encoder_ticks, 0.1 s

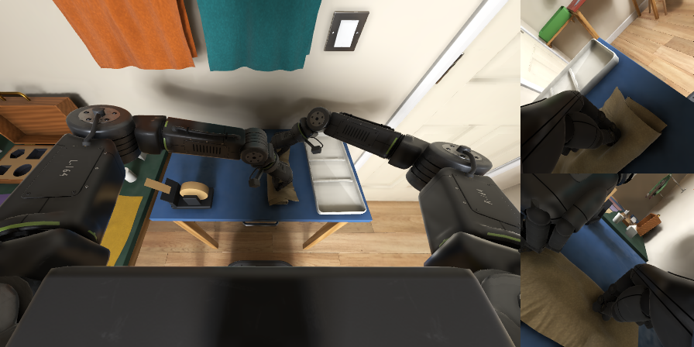R joints 67 37 -83 85 110 -50 -58, 515 -59 823, 0 14 -99, 1 99 14, 0, tips 14 42 103, 22 39 104, 5 37 103, -9 36 47, -18 35 43. L joints 81 22 -104 107 78 -47 -3, 388 -57 824, 0 14 -99, 0 99 14, 0, tips 13 -39 104, 21 -39 105, 6 -38 105, -8 -35 48, -18 -34 43. Torso joints 680. Base. Head 0 58. Camera 122 -1 1336, 53 0 -85, 0 -100 0
2808,2471,1099,3012,3296,1474,1385,0,14,42,103,22,39,104,5,37,103,-9,36,47,-18,35,43,2970,2293,869,3266,2933,1511,2017,0,13,-39,104,21,-39,105,6,-38,105,-8,-35,48,-18,-34,43,680,0,0,2048,2049,2708

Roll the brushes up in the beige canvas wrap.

2816,2450,1083,3005,3293,1489,1400,0,15,56,96,17,31,101,4,32,100,-9,35,47,-18,34,43,2970,2323,865,3285,2936,1513,2003,0,14,-56,97,17,-31,101,3,-29,100,-8,-36,47,-18,-35,43,681,0,0,2048,2050,2708
